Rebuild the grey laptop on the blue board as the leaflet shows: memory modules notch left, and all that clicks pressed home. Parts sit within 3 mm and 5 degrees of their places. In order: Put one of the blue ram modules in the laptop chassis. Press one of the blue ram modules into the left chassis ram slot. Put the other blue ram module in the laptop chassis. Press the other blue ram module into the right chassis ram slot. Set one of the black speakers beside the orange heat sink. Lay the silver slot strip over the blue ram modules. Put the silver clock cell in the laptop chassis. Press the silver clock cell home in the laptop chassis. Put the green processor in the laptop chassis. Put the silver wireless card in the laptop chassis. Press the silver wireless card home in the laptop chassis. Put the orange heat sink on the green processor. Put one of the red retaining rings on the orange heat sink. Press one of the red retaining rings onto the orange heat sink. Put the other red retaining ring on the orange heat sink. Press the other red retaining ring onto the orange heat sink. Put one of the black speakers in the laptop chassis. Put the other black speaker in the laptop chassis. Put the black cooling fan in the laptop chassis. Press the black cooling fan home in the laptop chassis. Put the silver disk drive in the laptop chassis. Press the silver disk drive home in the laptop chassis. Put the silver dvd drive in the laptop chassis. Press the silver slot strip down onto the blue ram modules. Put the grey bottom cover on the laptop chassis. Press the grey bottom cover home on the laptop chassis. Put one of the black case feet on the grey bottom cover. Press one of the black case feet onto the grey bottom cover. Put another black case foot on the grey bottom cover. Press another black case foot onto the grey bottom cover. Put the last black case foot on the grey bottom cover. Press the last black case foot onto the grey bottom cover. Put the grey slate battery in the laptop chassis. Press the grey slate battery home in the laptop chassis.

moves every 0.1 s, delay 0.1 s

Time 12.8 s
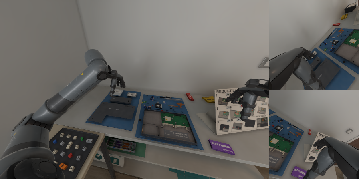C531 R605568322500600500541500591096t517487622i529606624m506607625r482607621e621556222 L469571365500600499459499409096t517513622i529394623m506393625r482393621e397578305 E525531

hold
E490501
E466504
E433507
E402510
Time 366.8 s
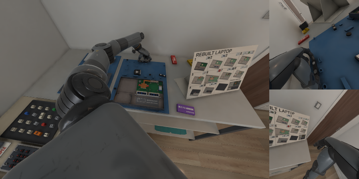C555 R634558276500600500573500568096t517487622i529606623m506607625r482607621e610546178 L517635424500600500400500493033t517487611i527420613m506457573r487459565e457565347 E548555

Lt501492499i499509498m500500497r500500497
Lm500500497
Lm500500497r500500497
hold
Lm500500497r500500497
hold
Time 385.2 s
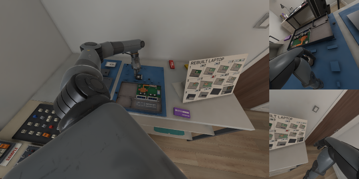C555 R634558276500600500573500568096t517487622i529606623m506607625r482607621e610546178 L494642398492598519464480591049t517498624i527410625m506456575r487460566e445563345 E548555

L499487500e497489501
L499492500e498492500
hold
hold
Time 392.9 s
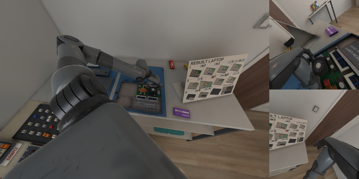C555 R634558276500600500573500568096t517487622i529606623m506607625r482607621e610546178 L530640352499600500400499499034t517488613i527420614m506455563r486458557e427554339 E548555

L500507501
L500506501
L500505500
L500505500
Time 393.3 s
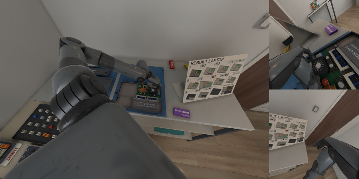C555 R634558276500600500573500568096t517487622i529606623m506607625r482607621e610546178 L530643352497600498400497498034t517488613i527420614m506455563r486458557e428556339 E548555

hold
Lt502491499i499510498
L500498500t501497500i500503500
L500497500t500500501i500500501
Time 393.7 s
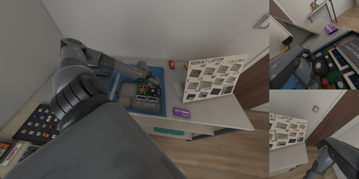C555 R634558276500600500573500568096t517487622i529606623m506607625r482607621e610546178 L530644352498600498400498498034t517488613i527420614m506455563r486458557e428557339 E548555

L500497500t500501502i500499502
Lt500501503i500498504
Lt500501504
Lt500501503i500499503
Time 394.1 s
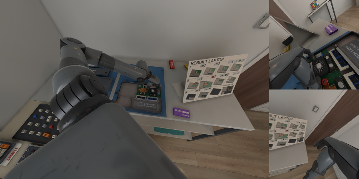C555 R634558276500600500573500568096t517487622i529606623m506607625r482607621e610546178 L530643352498600498400498498038t517490616i527417618m506455563r486458557e428556339 E548555

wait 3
Li500498500
hold
hold
L500498500
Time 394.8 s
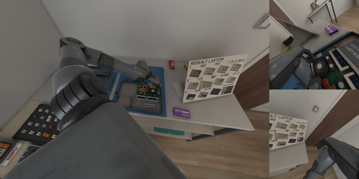C555 R634558276500600500573500568096t517487622i529606623m506607625r482607621e610546178 L530643352498600498400498498038t517490618i527417619m506455563r486458557e428556339 E548555

L500495500
L500493500t500501500m500501503r500501502
L500493499t500501497i500501496m500501512r500502510
L500495499t501495490i500507490
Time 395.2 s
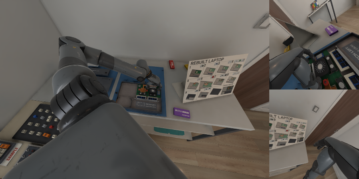C555 R634558276500600500573500568096t517487622i529606623m506607625r482607621e610546178 L530641352498600498400498498039t517491618i527416619m506455564r487458557e428555339 E548555

Lt500490490i499511491m500500508
L500500498t500489493i499511494
L500501497501500499500t500497500i500501499
L500502496t501487496i499512495m500500498r500500498
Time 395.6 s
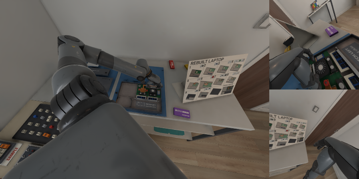C555 R634558276500600500573500568096t517487622i529606623m506607625r482607621e610546178 L530640352498600498400498498025t517483609i526426610m506456575r487460567e428554339 E548555

L500502496501500499500t500497499i500502499m500500501r500500501
L500502497t501491496i499511496m500500499r500500499
L500504497t499504501i500497502m500500501r500500501
L500505498t499503501
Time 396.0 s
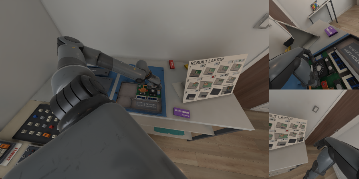C555 R634558276500600500573500568096t517487622i529606623m506607625r482607621e610546178 L530641350499600500400499498015t518475607i526433607m506456575r487460566e427555339 E548555

L500506499t499504501
L499507499
L499509499501500499500i500499500
L499509500
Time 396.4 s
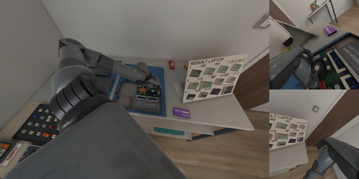C555 R634558276500600500573500568096t517487622i529606623m506607625r482607621e610546178 L530644350499600500400499498018t517478608i526430609m506456575r487460567e427557339 E548555

L498512500
L498515500
L498517500t501500502i500499502
L497517500i500499502
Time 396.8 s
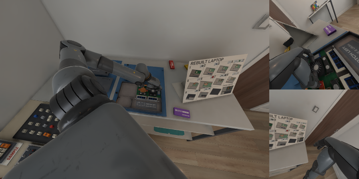C555 R634558276500600500573500568096t517487622i529606623m506607625r482607621e610546179 L531645350501600501400501498018t517478606i526430607m506456575r487460567e428558339 E548555

L498517500t501496501i500503500m500500499r500500499
Lt501492500i499507499m500500497r500500497
Lt501490499i499509498
R502501503 Lm500500497r500500497
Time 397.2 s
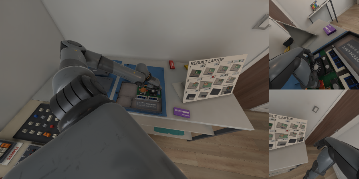C555 R634558276500600500573500568096t517487622i529606623m506607625r482607621e611546179 L531645351500600501400500498017t517477605i526431607m506456574r487460566e428559340 E548555

Lt502493501i500503500m500500497r500500497
L500514501t502496502i500500502
L499508501t501499503i500497503m500500499r500500499
L499500501t501505504i501492504m500500503r500500503
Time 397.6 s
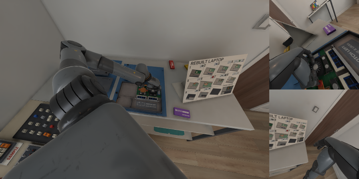C555 R634558276500600500573500568096t517487622i529606623m506607625r482607621e610546179 L531645350500600501400500498009t517472604i525438605m506456570r487460562e428559340 E548555

R502501503 L499487501t500509504i501490503m500500505r500500505
L499473500t500510504i501490503
L500464499500500500500t500506501
L500463499i500498500
